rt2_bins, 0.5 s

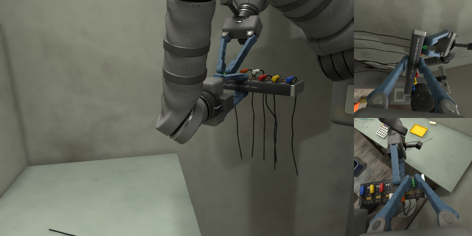R 327 271 310, -9 63 -77, 99 14 0, 9. L 277 275 277, 13 -99 9, -3 9 100, 24. Camera -161 899 417, 71 -65 -28, -69 -73 -5

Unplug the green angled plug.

0 128 128 128 128 128 128 255 128 128 115 128 128 128 255
